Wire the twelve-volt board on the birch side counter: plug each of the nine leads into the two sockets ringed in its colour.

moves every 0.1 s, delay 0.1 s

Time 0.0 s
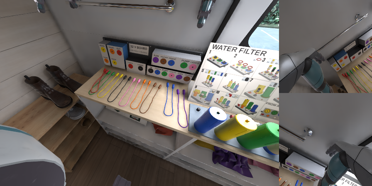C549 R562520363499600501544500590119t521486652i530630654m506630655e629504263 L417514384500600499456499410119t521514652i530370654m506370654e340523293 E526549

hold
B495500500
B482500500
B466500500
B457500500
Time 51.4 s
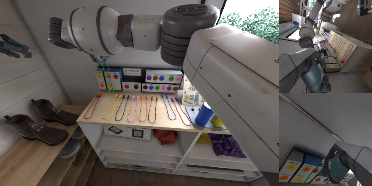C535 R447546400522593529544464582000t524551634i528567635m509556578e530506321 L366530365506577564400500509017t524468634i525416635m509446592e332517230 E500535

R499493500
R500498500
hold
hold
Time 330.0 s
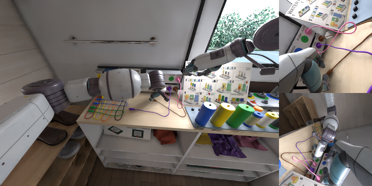C535 R571550361506576564400500509013t524535634i526582635m508554593e667526244 L528609384474593524431500428013t524465633i526418635m509446593e413557322 E500535

L499511501490500489500
L500511501493501492500
L499511501495500495500e495507497
L500510501497500497500e495505497
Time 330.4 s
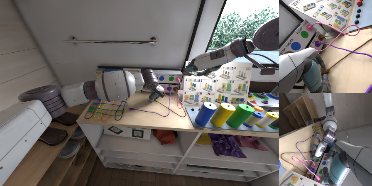C535 R571550361506576564400500509013t524535634i526582635m508554593e667526244 L529614384485598514430500428013t524465633i526418635m509446593e410562321 E500535

L500509500497500497500e497504498
Le498504498
L500506499
Lt500497500i500503501
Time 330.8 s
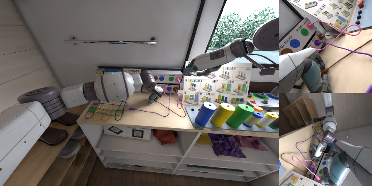C535 R571550361506576564400500509013t524535634i526582635m508554593e667527245 L529616384488599512431500428013t524465633i526418634m509446593e408563320 E500535

Lt500496500i500504501
hold
Lt500497500i500504501
hold
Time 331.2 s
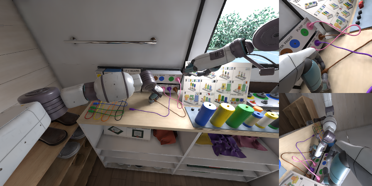C535 R571550361506576564400500509013t524535634i526582635m508554593e667527245 L529616384488599511431500428008t524462633i526421634m509446593e408564320 E500535

Li500503501
Lt500499500i500503501
Lt500498500i500503501
Lt500497500i500503501
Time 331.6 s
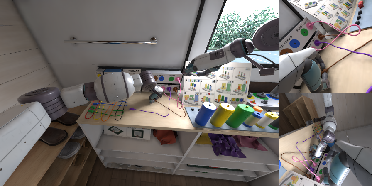C535 R571550361506576564400500509013t524535634i526582635m508554593e667527245 L529616384488599511431500428005t524460633i527424634m509446593e408564320 E500535

Lt500497500i500503501
Lt500497501i500503502
Lt501500500i500500501m500500499
Lt501498499i500501500m500500497
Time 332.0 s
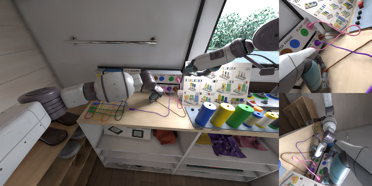C535 R571550361506576564400500509013t524535634i526582635m508554593e667527245 L529616384488599511431500428002t523458633i527427635m509446593e408563320 E500535

Lt501496497i500503498m500501496
Lm500500496
Lt501496499i501504500m500500496
Lm500500496
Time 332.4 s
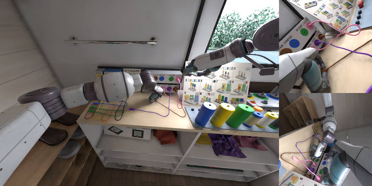C535 R571550361506576564400500509013t524535634i526582635m508554593e667527245 L529616384488599511431500428001t524457632i527427633m509446588e408564320 E500535

Lm500500496
Lm500500496
L500502499t501491496i501508497m500500496
L500496499t502485493i502513494m500499497
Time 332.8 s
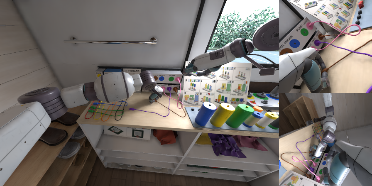C535 R571550361506576564400500509013t524535634i526582635m508554593e667526245 L529616384488599511431500428000t524457633i527427634m509446583e408563320 E500535

L495491498500499501500t502483492i502515493m500499497
L486487496501497501500t502485493
L473489492501494501500t502489496i502511495m500499497
L463494490501491501500t502494498i502508497m500499497e471495489
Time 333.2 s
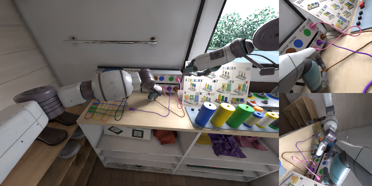C535 R571550361506576564400500509013t524535634i526582635m508554593e667526244 L525612383487598512433500426000t523455632i527428635m509445580e406562320 E500535

L457498489501489501500t502493497i502508496m500500498e467496486
L456499489501489501500t502491496i502510495e468497485
L460498490500490501500t502489494i502512493m500500501e470498485
L467499492500492502500t502487493i502514492e477498488
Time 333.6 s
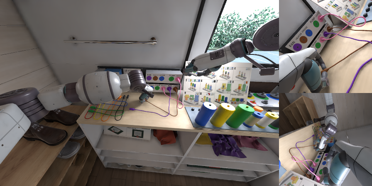C535 R571550361506576564400500509013t524535634i526582635m508554593e667526244 L506611378484598511446501416000t524456633i527428635m509444578e391561313 E500535

L476499494500494502500t503485492i503515491e485497492
L484500496500496501500t503484492i503517490
L492501498t503488494i502513492
L496505499500499501500t502492497i498509495m500500499
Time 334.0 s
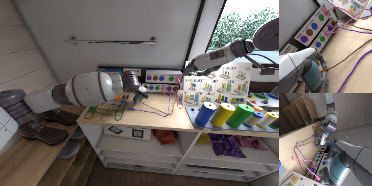C535 R571550361506576564400500509013t524535634i526582635m508554593e667526244 L498610376483598510451501413000t523455632i531428635m509444578e385560310 E500535

L499508500t503495498i498507496
L500510500
L500510501
L500508500
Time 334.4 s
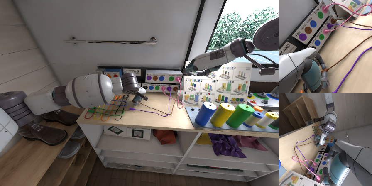C535 R571550361506576564400500509013t524535634i526582635m508554593e667526244 L498614376482598510451500413000t524456633i528428635m509444578e386562309 E500535

L500505500t501496499i500504498
Lt499500500i500501500
Lt500501500i500499500
hold
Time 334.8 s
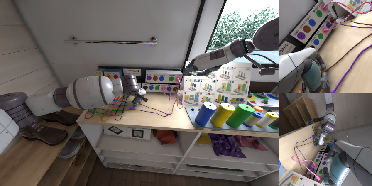C535 R571550361506576564400500509013t524535634i526582635m508554593e667526245 L498615376482598510451500413002t523458633i528428635m509444578e386563309 E500535

Lt500500499i500498500
Lt500501499
Lt500505500i499494501m500500501
Lt500509501i498490500m500501507
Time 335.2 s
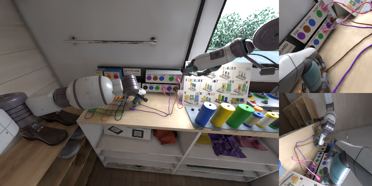C535 R571550361506576564400500509013t524535634i526582635m508554593e667526244 L498615376482598510451500413004t524459632i528426635m509444578e386563309 E500535

Lt501507501i498489501m500502510
Lt501503500i498491500m500501510
Li498494501m500500507
Lm500500505
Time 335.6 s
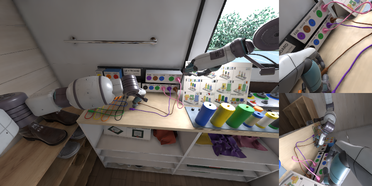C535 R571550361506576564400500509013t524535634i526582635m508554593e667526245 L498615376482598510451500413015t524466633i526415635m509446588e386563309 E500535

L500498500i499499501
L500493500m500500502
L500487500i500502500
L501483500i501504500
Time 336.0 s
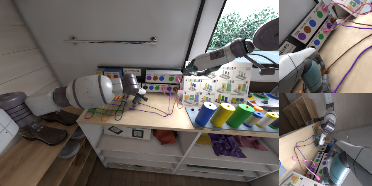C535 R571550361506576564400500509013t524535634i526582635m508554593e667526244 L498613376482598510451500413016t524466633i525413636m509446592e386562309 E500535

L500484500
L500488500e501491502
L500493500i500501500
hold
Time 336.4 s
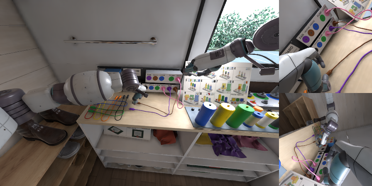C535 R571550361506576564400500509013t524535634i526582635m508554593e667526244 L498608376482598510451500413014t524466633i526417635m509446592e386559310 E500535

hold
hold
R506498498 L499500493500498499500
R513496496 L497500483500495499500
R524492493 L490499471500490500500
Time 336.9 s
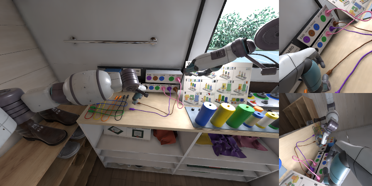C535 R573549360506576564400501509013t524535634i526582635m508554593e668527242 L498608373482598510454500411014t524466633i526417635m509446592e385559309 E500535

R533490490 L484497462500486501500e489499493
R539489489 L476497459500483500500e485498490
R538488489 L471496460499481500500e484498489
R531490491 L467496463499480501500e484499489
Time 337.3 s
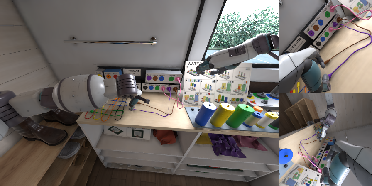C535 R587545356506576565400500509013t524535634i526582635m508554593e670531233 L489606357481598506475501403014t524466633i526417635m509446592e378559305 E500535

R523493494 L465495466499480501500e485498489
R515496496 L465496468499480501500e485499489
R510497498 L466497472499480501500e485501489
R505498499 L469499480499481501500e489501491
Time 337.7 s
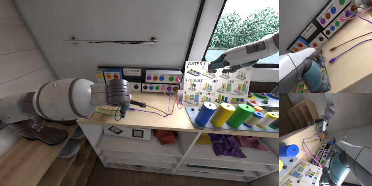C535 R595542354506576564400500509013t524535634i526582635m508554593e671532228 L475604344480598501502501400014t524466633i526417635m509446592e372559300 E500535

L474503489498481501500e494494496
L483507502498484501500e500486503
L491509513499487501500e506482508
L497508516500491501500e508485509
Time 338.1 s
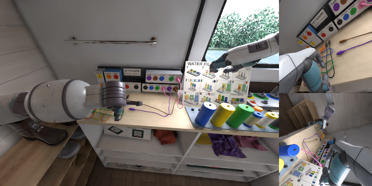C535 R595542354506576564400501509013t524535634i526582635m508554593e672532228 L467606343481598495525500403014t524466633i526417635m509446592e371555300 E500535

L499505513500495501500e505490506
Le503494503
hold
hold
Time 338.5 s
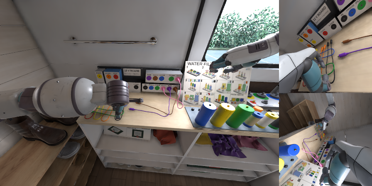C535 R595543354506576564400501509013t524535634i526582635m508554593e671532228 L467608346480598494529500404014t524466633i526417635m509446592e372553301 E500535

hold
hold
L501503501500503500500
L500506500500506500500
L500509500500509500500
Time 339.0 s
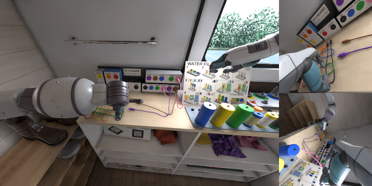C535 R595543354506576564400501509013t524535634i526582635m508554593e671532228 L467609347480598495525500403014t524466633i526417635m509446592e371553301 E500535

L499512500500511500500
L500513500500509500500
L500514500500506500500
L500512500
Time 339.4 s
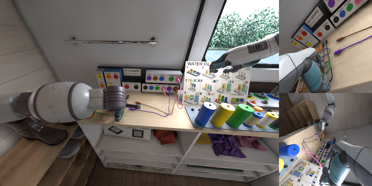C535 R595543354506576564400501509013t524535634i526582635m508554593e672532228 L467614347479598497513500401014t524466633i526417635m509446592e369555298 E500535

L500510500
L500506500
hold
Lt500497501i500503501
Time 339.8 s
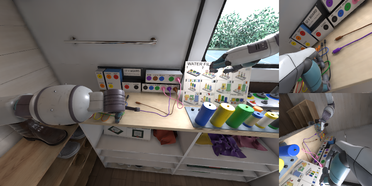C535 R595543354506576564400501509013t524535634i526582635m508554593e672532228 L467615347479598498513501401014t524466633i526418634m509446592e368556298 E500535

Lt500496500i501504501
L500505500499501500500t500496500
Lt500496500i500504501e500498500
L500505499499500500500i500504501
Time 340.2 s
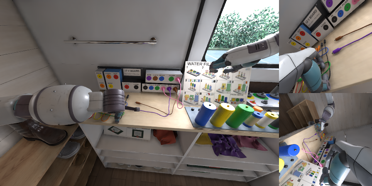C535 R595543354506576564400501509013t524535634i526582635m508554593e672532228 L467615347479598498512501401009t524463633i526422634m509446592e368555298 E500535

hold
Lt500497500i500504501
L499505500i500504501
Lt500497500
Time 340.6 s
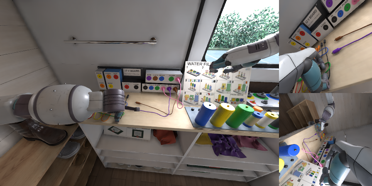C535 R595543354506576564400501509013t524535634i526582635m508554593e671532228 L467615347480598498512500401005t524461633i527426634m509446592e368555298 E500535

Lt500496500i500504501
hold
Lt500496500i500503501
Lt501496500i500503501
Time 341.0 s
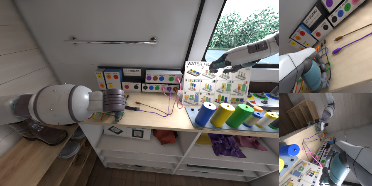C535 R595543354506576564400501509013t524535634i526582635m508554593e671532228 L467615347480598498512500401000t523457633i527429634m509446592e368555298 E500535

hold
Lt500496500i500503501
Li500503501
Lt500496500
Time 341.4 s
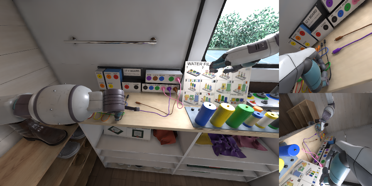C535 R595543354506576564400501509013t524535634i526582635m508554593e672532228 L467615347480598498512500401000t524453633i528431634m509446592e368555298 E500535

Lt500496500i500503501
Li500503501
Lt501500500i500499501
Lt501497498i501503499m500500499
Lt501493496i501506497m500501496
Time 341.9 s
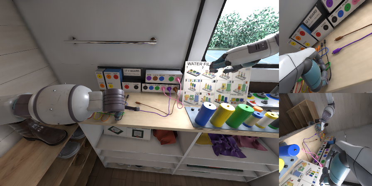C535 R595543354506576564400501509013t524535634i526582635m508554593e671532228 L467615347480598498512500401000t524452633i528432634m509446592e368555298 E500535

Lt501490495i501509496
Lt501491496i501508497m500500496
Lm500500496
Lm500500496
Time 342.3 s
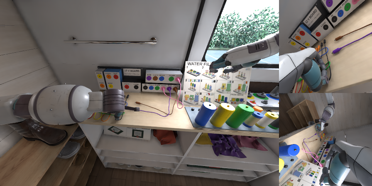C535 R595543354506576564400501509013t524535634i526582635m508554593e672532228 L467616347480598498512501401000t524449632i528433633m509446587e368555298 E500535

Lm500500496
Lm500500496
Lm500500496
L500501499m500500496
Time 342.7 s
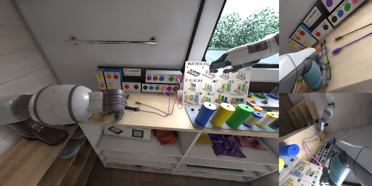C535 R595543354506576564400501509013t524535634i526582635m508554593e672532228 L467616347480598498512501401000t524449632i528433633m509446582e368555298 E500535

L500495499m500499497
L499488499
L499481500t501492496i501507497m500498499
L496475501t501495497i501504499m500499499e496486499
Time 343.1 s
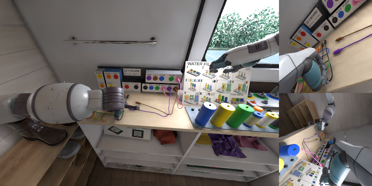C535 R595543354506576564400501509013t524535634i526582635m508554593e672532228 L467611347479598498512500401000t524450633i528434634m509445579e368553297 E500535

L491469503t500497498i500502500e491482495
L485463504e488479491
L482458505e487478489
L480456505e486478487
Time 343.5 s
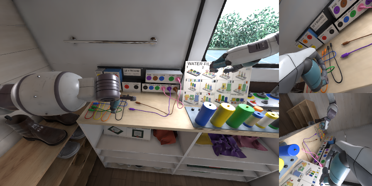C535 R595542354506576564400501509013t524535634i526582635m508554593e672532228 L462597348479598498512500401000t524451633i528434634m509444578e364545294 E500535

L480456506e487479487
L480458507e487482487
L479460507e488483487
L478461508e489484487
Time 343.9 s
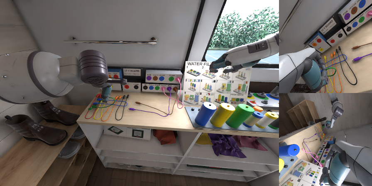C535 R595542354506576564400501509013t524535634i526582635m508554593e672532228 L454582351480598498512500401000t524451633i528434634m509444578e360539290 E500535

R500500500 L478463509e490483487
L477465510
L477467511
L477469511
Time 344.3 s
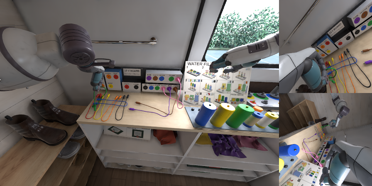C535 R595543354506576564400501509013t524535634i526582635m508554593e672532228 L445567355480598497512500401000t524451633i528434634m509444578e355533285 E500535

L477471511
L477474510
L478479508
L480483507
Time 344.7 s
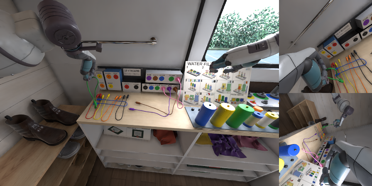C535 R595543354506576564400501509013t524535634i526582635m508554593e672532228 L435554359480598497512500401000t524451633i528434634m509444578e351529280 E500535

L482487507e494494491
L483488506
L485487505
L490484503501500500500
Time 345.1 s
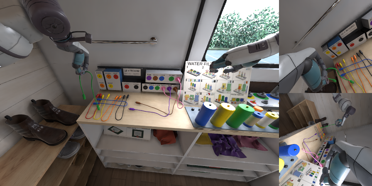C535 R595542354506576564400501509013t524535634i526582635m508554593e672532228 L429550361480598497512499401000t524451633i528434634m509444578e350528277 E500535

L496483502
L500483501
L501485500
L500489500
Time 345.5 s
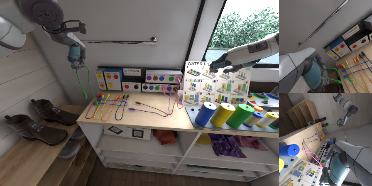C535 R595542354506576564400501509013t524535634i526582635m508554593e671532228 L427542362480598498512500401000t524451633i528434634m509444578e350525277 E500535

hold
hold
hold
hold
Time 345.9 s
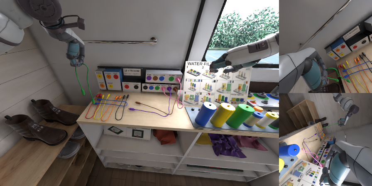C535 R595542354506576564400501509013t524535634i526582635m508554593e672532228 L427541362480598498512500401000t524451633i528434634m509444578e350525277 E500535

hold
hold
hold
hold
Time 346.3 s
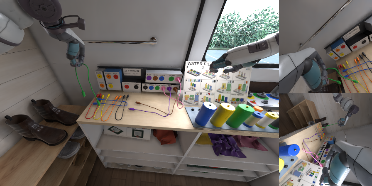C535 R595542354506576564400501509013t524535634i526582635m508554593e672532228 L427541362480598498512500401000t524451633i528434634m509444578e350525277 E500535

hold
hold
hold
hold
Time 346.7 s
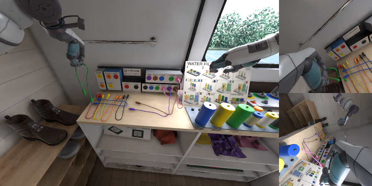C535 R595542354506576564400501509013t524535634i526582635m508554593e672532228 L427541362480598498512500401000t524451633i528434634m509444578e350525277 E500535

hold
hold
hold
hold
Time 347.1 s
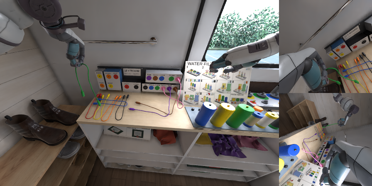C535 R595542354506576564400501509013t524535634i526582635m508554593e672532228 L427541362480598498512500401000t524451633i528434634m509444578e350525277 E500535

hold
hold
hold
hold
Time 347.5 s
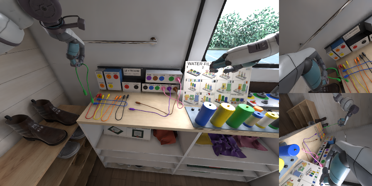C535 R595542354506576564400501509013t524535634i526582635m508554593e672532228 L427541362480598498512500401000t524451633i528434634m509444578e350525277 E500535

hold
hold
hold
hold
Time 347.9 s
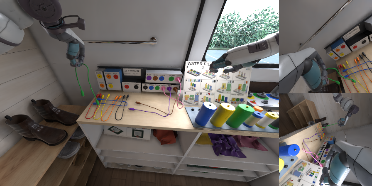C535 R595542354506576564400501509013t524535634i526582635m508554593e672532228 L427541362480598498512500401000t524451633i528434634m509444578e350525277 E500535

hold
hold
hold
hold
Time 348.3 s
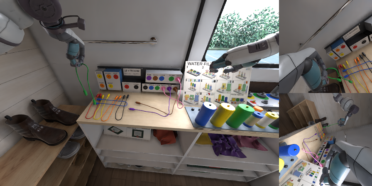C535 R595542354506576564400501509013t524535634i526582635m508554593e672532228 L427541362480598498512500401000t524451633i528434634m509444578e350525277 E500535

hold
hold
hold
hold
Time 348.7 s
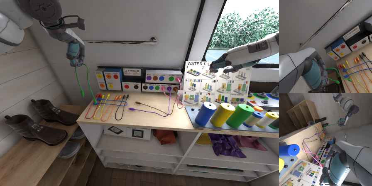C535 R595542354506576564400501509013t524535634i526582635m508554593e672532228 L427541362480598498512500401000t524451633i528434634m509444578e350525277 E500535

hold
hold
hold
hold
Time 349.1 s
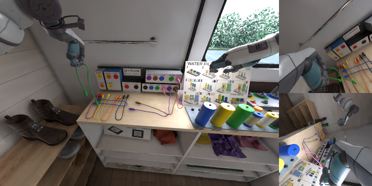C535 R595542354506576564400501509013t524535634i526582635m508554593e672532228 L427541362480598498512500401000t524451633i528434634m509444578e350525277 E500535

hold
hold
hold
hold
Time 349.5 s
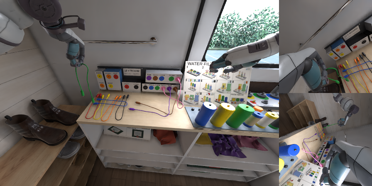C535 R595542354506576564400501509013t524535634i526582635m508554593e672532228 L427541362480598498512500401000t524451633i528434634m509444578e350525277 E500535

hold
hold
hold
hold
